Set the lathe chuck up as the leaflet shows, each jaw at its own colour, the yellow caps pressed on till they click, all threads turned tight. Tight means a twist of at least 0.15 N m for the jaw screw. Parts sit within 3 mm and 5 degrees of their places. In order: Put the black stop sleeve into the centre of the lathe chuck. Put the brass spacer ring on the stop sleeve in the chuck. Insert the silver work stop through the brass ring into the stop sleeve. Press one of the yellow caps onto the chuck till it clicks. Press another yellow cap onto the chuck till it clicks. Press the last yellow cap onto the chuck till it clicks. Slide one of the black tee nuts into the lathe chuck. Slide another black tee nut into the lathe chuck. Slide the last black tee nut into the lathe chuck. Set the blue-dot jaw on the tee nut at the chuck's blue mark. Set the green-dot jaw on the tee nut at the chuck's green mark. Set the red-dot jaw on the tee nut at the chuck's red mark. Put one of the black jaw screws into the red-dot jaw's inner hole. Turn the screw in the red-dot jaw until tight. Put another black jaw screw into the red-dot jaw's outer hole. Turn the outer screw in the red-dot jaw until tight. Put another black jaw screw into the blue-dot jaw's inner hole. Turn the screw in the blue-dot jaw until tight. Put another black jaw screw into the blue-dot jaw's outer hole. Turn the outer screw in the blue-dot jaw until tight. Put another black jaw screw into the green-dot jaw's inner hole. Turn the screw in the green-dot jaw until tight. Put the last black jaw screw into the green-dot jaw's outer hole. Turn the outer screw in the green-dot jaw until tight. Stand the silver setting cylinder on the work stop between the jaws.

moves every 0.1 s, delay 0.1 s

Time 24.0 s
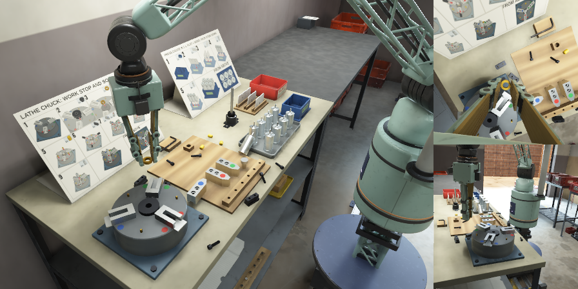C536 R449642424500600501594499535027e550500446

R510501435499530500500
R510502440499528500500
R509505449498524500500
R506508462498517500500
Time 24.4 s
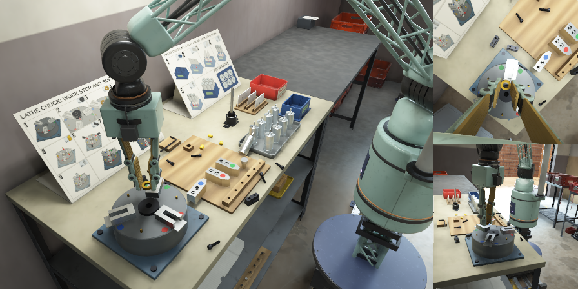C536 R454642395501600502599500489027e552504429

R503514480498509500500
R501515494
hold
R500502500
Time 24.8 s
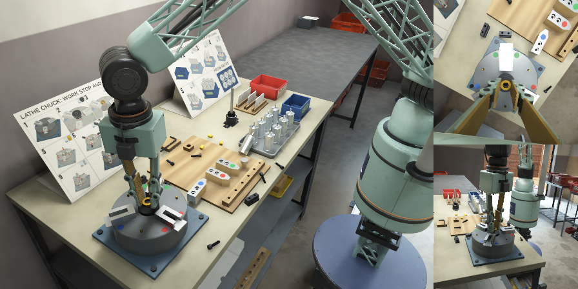C536 R455647390501600500598499481027e551506426

R500499500
hold
hold
hold
R500501500
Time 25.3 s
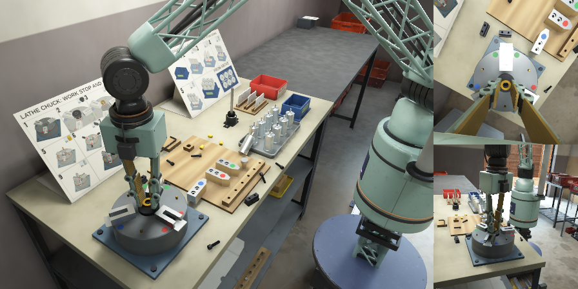C536 R455647390501600500598499481027e551506426

R500502501
R500504501
R500504500
R500503500
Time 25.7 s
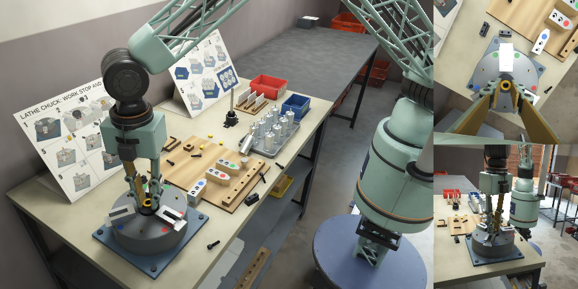C536 R455649390501600500598499481027e551507426

R500503500
hold
hold
R500500500
hold
